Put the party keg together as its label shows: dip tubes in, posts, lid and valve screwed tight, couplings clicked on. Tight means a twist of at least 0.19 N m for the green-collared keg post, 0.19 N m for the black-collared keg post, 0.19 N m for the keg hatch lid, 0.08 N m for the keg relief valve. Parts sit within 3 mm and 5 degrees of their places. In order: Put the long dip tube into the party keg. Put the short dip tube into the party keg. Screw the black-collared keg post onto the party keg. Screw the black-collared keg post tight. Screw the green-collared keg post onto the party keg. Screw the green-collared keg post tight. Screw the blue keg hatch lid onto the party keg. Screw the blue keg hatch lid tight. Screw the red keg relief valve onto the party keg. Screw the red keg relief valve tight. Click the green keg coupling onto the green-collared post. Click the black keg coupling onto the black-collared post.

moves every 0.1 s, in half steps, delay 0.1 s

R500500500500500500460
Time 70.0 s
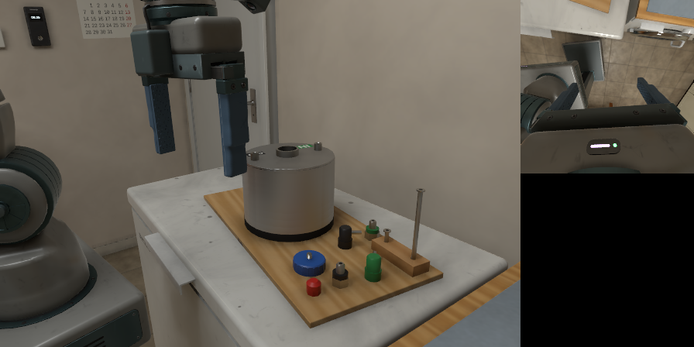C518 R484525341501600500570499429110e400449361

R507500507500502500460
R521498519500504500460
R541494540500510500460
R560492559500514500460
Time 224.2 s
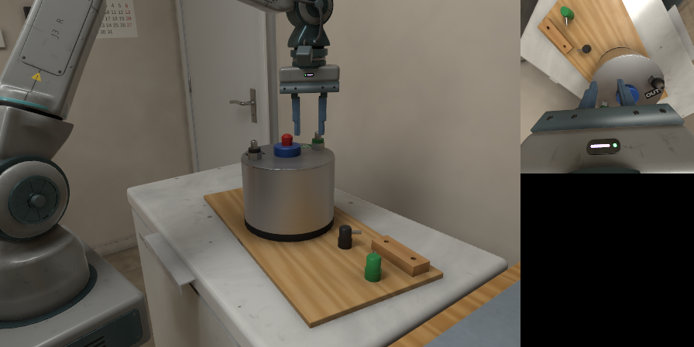C518 R525542433501600500401501513036e443461409

R548552418500512500500
R546558420500512500500
R544560422500512500500
R543562424500512500500
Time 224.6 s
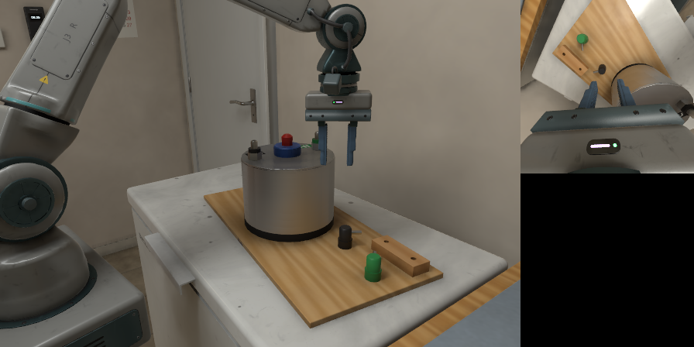C518 R536553415501600500402500522036e453465408

R541566427500512498500
R540570431500510498500
R530572445500508500500
R522568460500506500500
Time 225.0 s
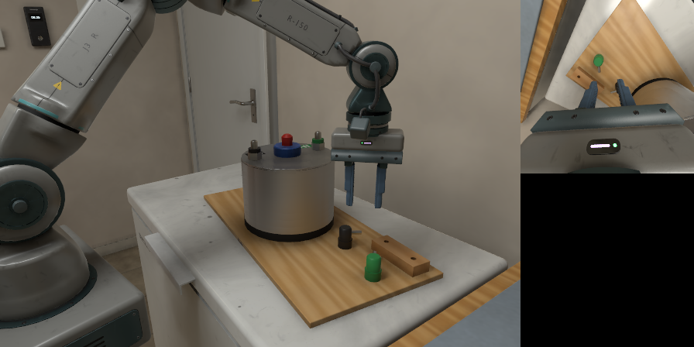C518 R545569398501600500405501531036e468473406

R511552480
R505534493
R500516498
R500506500
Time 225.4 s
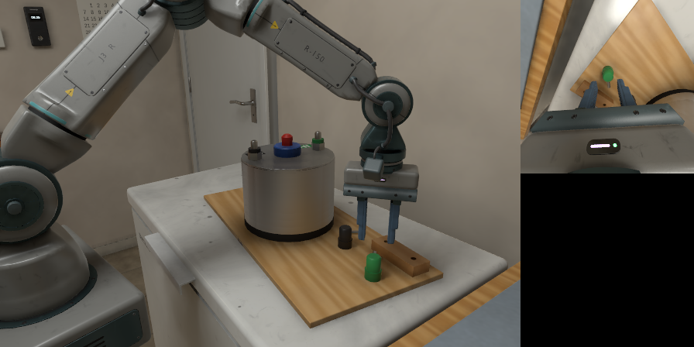C518 R548580394501600500406500533036e472477406

hold
hold
hold
R498512502
R496526503
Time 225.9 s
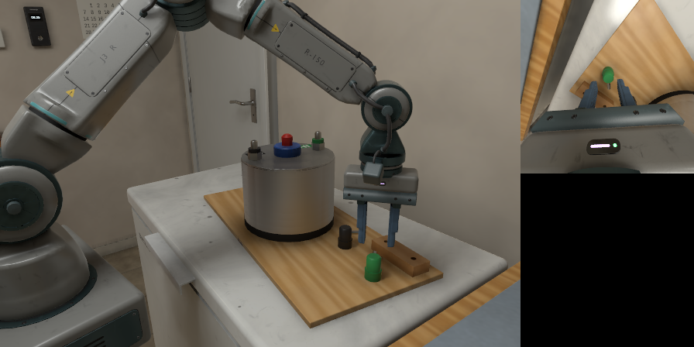C518 R548580394501600500406501533036e472477406

R498538502
R500540500
R500532500
R500524500
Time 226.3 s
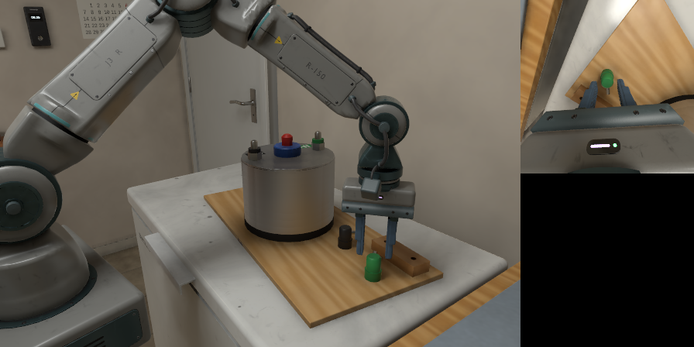C518 R547588394501600500405501533036e475481407

R498518500
R498514500
hold
hold
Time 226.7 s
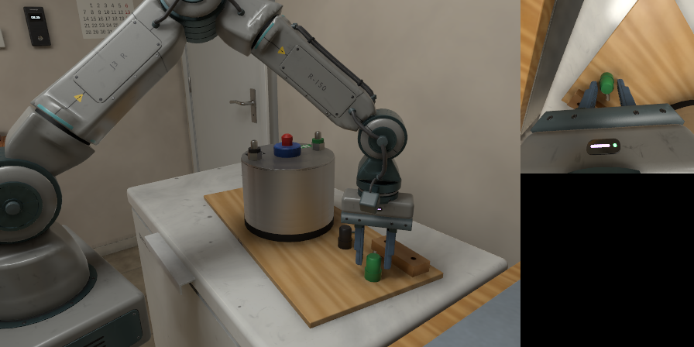C518 R547591394501600500406501533036e476482408

hold
R500500500500500500464
hold
hold
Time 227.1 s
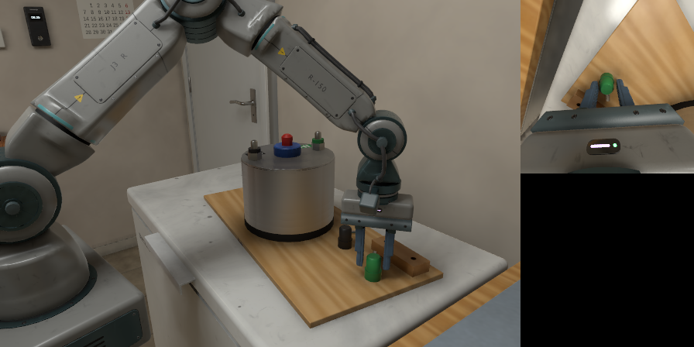C518 R547592394501600500406501533024e476482408

hold
R502492500
R502478500
R499454504500496500500
R494428515500486500500
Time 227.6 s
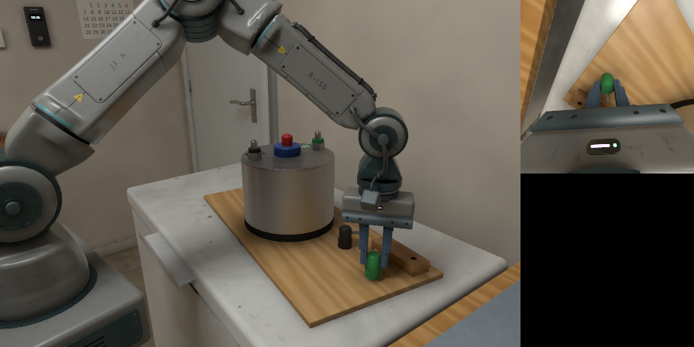C518 R547590394501600500406501533023e476481407

R493414531500470500500
R489414548500452500500
R487420561500440500500
R485424569500432500500
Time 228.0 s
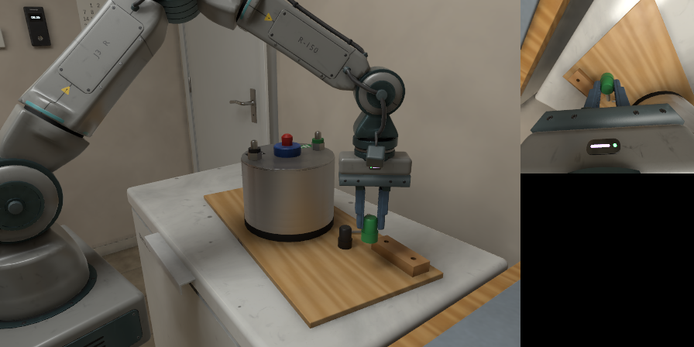C518 R546571402501600500400501506023e465471406

R483426573500428500500
R481428574500426500500
R483428573500426500500
R483428573500428500500
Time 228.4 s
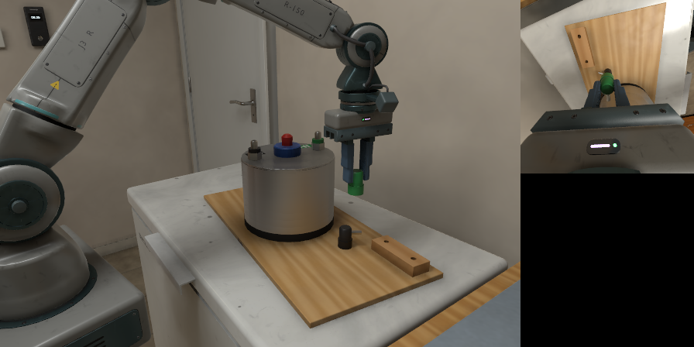C518 R542555418501600500411501454023e459466405

R483430575500426500500
R482434578500424500500
R482442582500420500500
R481452586500414500500
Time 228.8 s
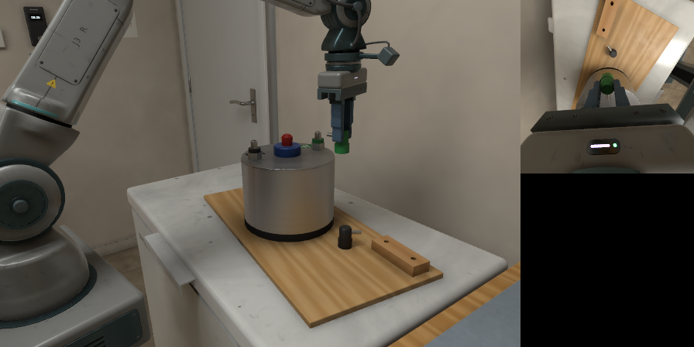C518 R538541432501600500444501417023e456465405

R479462588498412500500
R479468588500412500500
R482484578500422502500
R487508559500440500500
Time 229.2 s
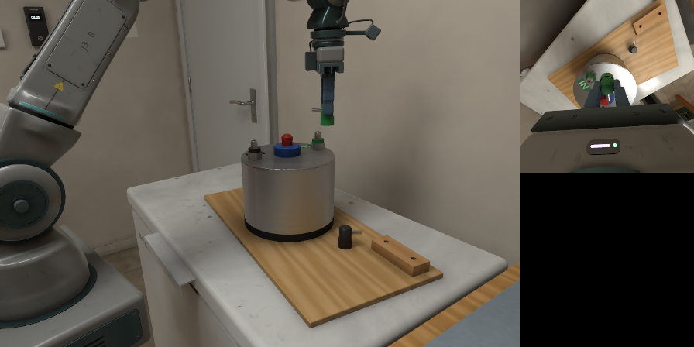C518 R534532451501600500505500400023e457467408

R492522540500462500500
R495526519500482500500
R499520506502494500500
hold
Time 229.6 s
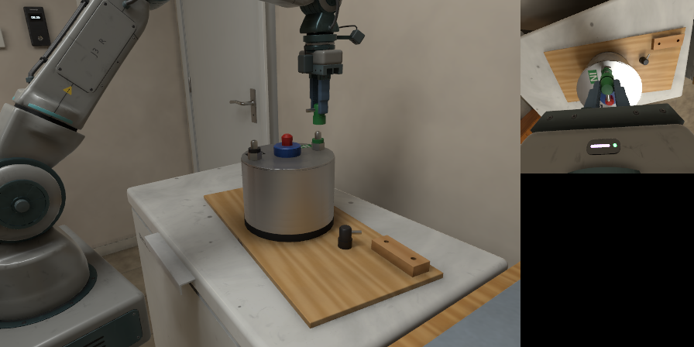C518 R532536460501600500537500407023e459470412

R500500498500500500500
hold
R500500500
hold
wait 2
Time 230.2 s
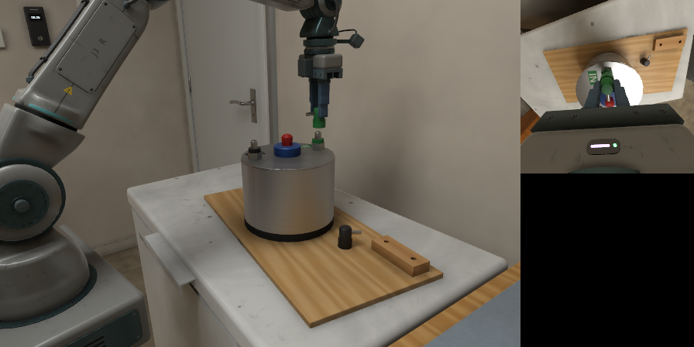C518 R532537460501600500537500407023e459470412

R500500500
R498504500
R496508501
R498510498
R498510498
R500510500
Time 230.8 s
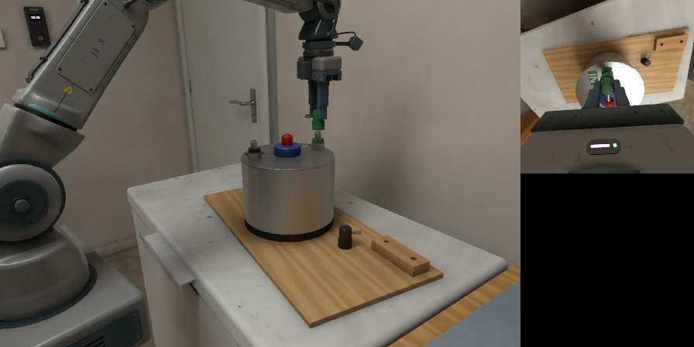C518 R532539460501600500537500407023e459470412

R500510500
R500512500
R500510500
R500510500
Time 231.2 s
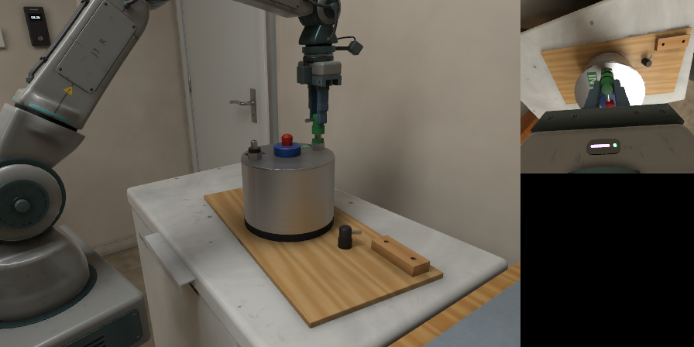C518 R532541460501600500537500407023e459470412

R500512500
R500514500
R500518500
R500516500
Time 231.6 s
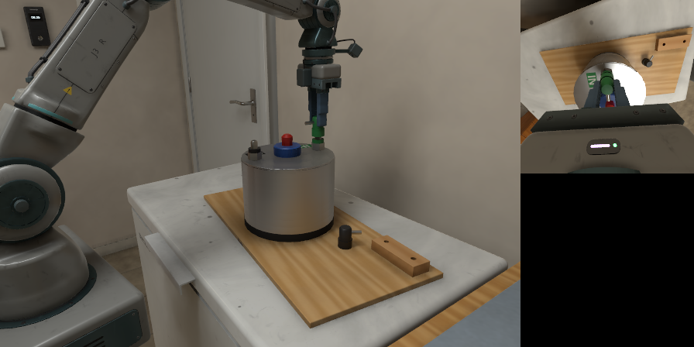C518 R532542460501600500537500407023e459470412

R500520500
R500524500
R500526500
R500530500
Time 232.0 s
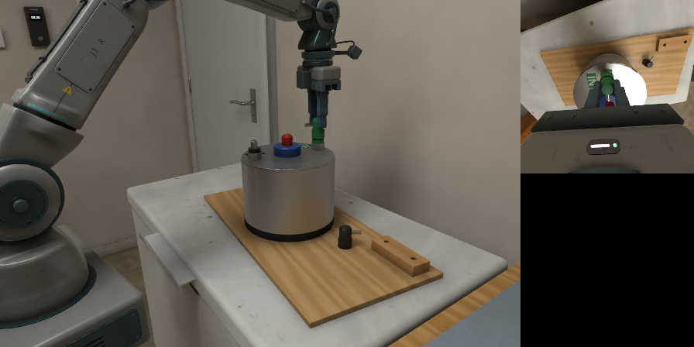C518 R532543460502600501537500407023e459470412

R500524500
hold
hold
R500518500
R500510500
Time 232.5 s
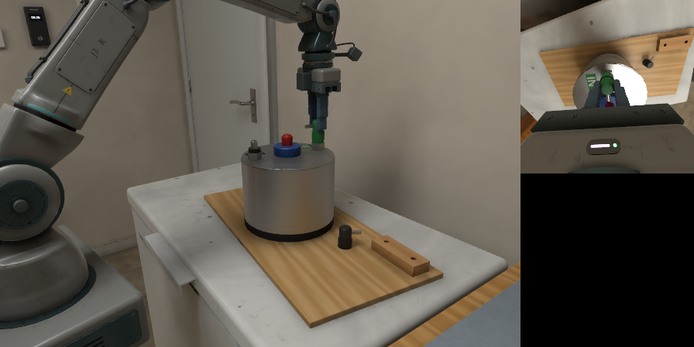C518 R532544460501600501537500407023e459470412

R500502500
R500496500
hold
hold
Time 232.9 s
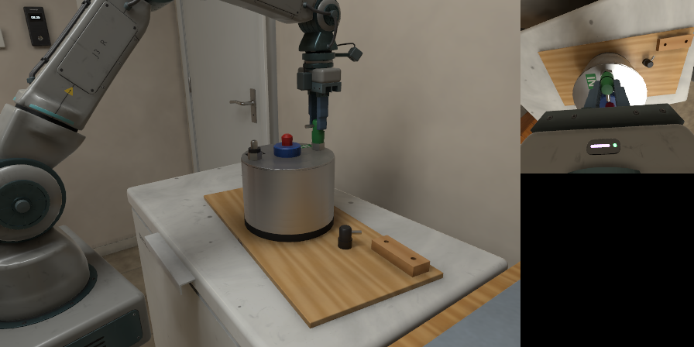C518 R532544460501600500537500407023e459470412

R500496500500500500513
hold
hold
R500500500
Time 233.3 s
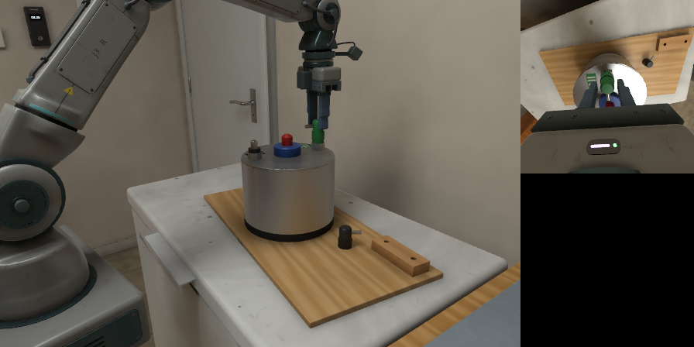C518 R532543460501600500537500407036e459470412

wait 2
R500496500
R500482500
R502464498500496500500
R504438487500478500500
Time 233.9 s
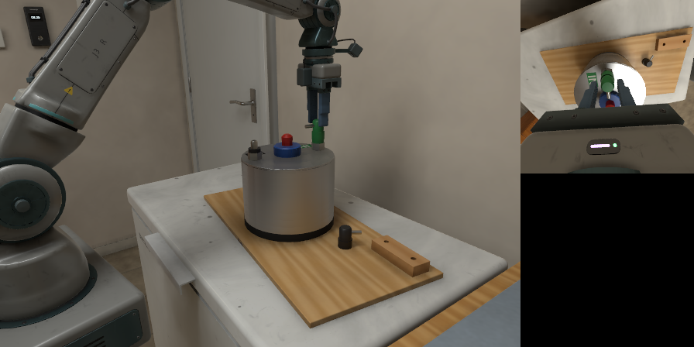C518 R532540460501600500537500407036e459470412

R506426477500456500500
R508452462500430500500
R511492452500410500500
R514524445500400500500
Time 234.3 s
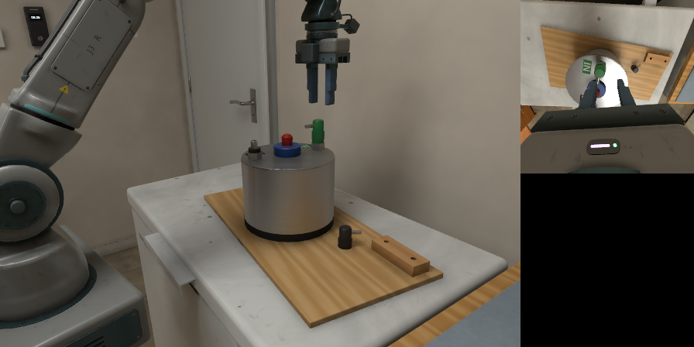C518 R533530453501600500576499436036e459467405

R513540443500398500500
R512548446500398500500
R512550448500398500500
R512554448500398500500
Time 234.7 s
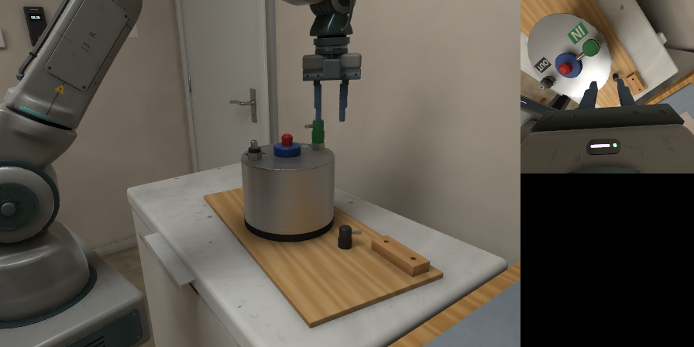C518 R536538442501600500600499496036e460465399

R512560446500398500500
R512572446500398500500
R512582448500400500500
R512594449500406498500e529516477
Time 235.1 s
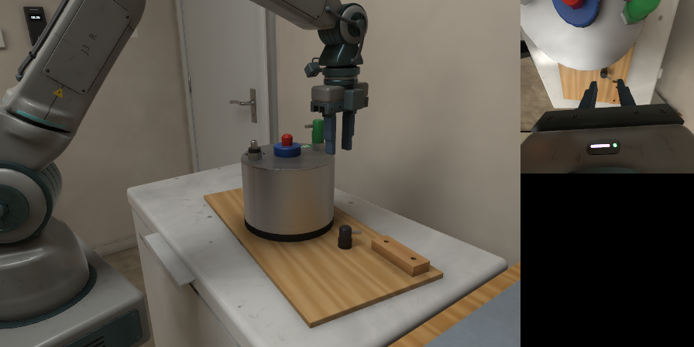C518 R539555429500600500569500573036e466466390

R509598456500416498500
R505594469500438500500
R505582479500462500500
R502562490500482500500
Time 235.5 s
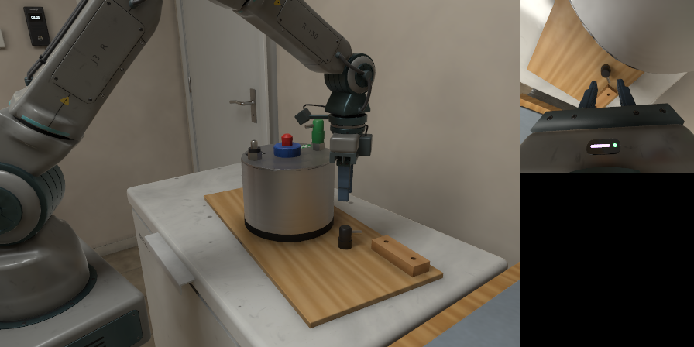C518 R541575422501600500528500596036e474471386

R499538496500492500500
R500516500
hold
R500500500
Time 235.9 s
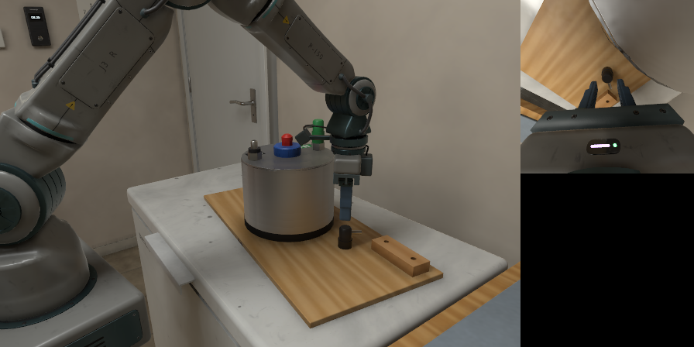C518 R541580422500600500524500597036e476473387

hold
hold
R502512500
R502526500
R502538500
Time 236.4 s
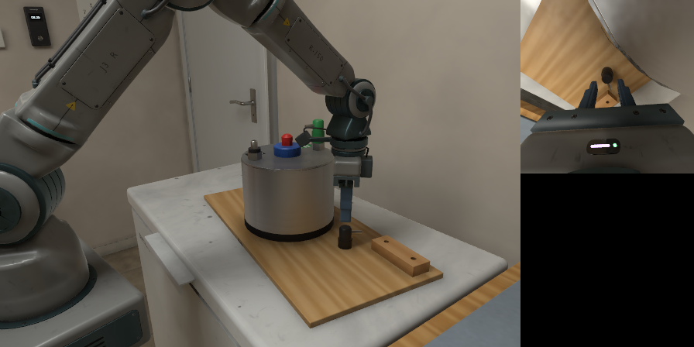C518 R541583422500600500524500597036e477474387

R500540500
R498534500
R500524500
R500518500
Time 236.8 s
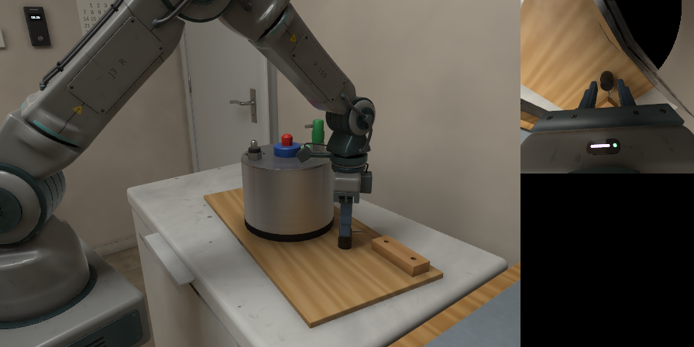C518 R541590422500600500525500597036e480478388

R500514500
hold
hold
hold
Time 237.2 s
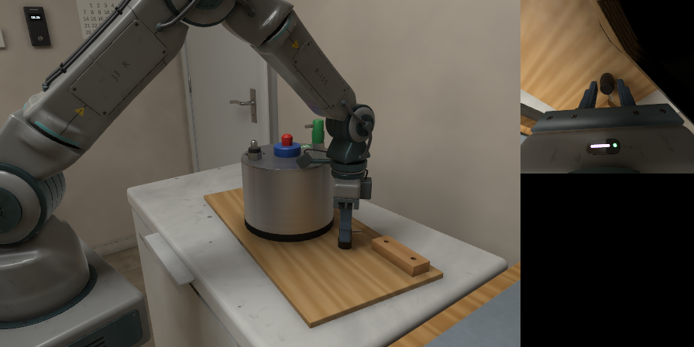C518 R541592422500600500524500597036e481478388

R500500500500500500464
hold
hold
hold
R500492500
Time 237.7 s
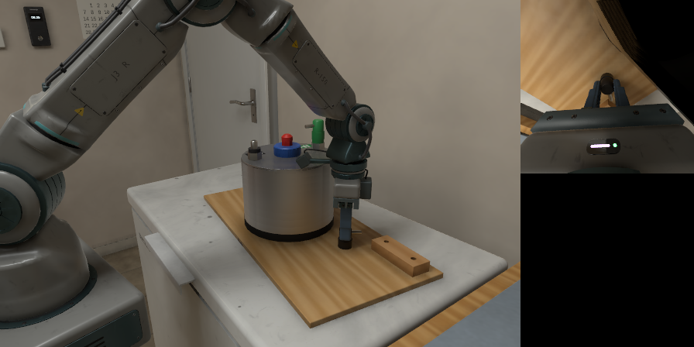C518 R541592422501600500524500597023e481478388

R500476500
R498452502500504498500
R492424503500512500500
R485406506500524500500
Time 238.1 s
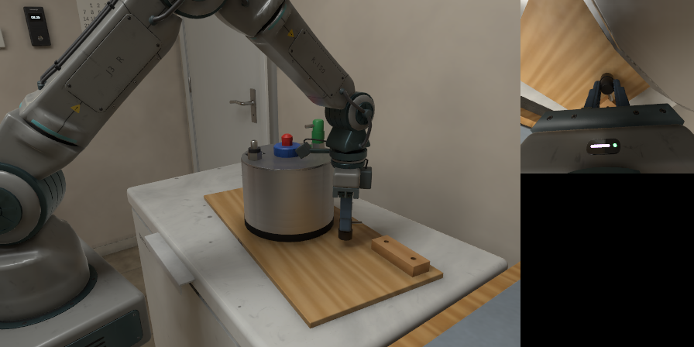C518 R540582422501600500528500596023e476474387

R480400511500536500500
R474400514500544500500
R472398515500548502500
R470398515500550502500
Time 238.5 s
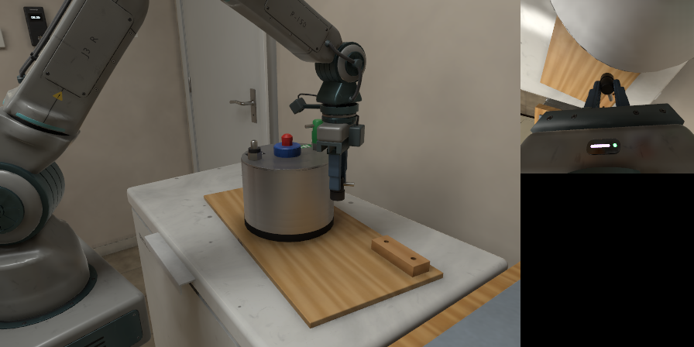C518 R536563424501600500552499585023e467466387

R470400517500552500500
R465418522498562500500
R453450524498578502500
R448472528500590502500
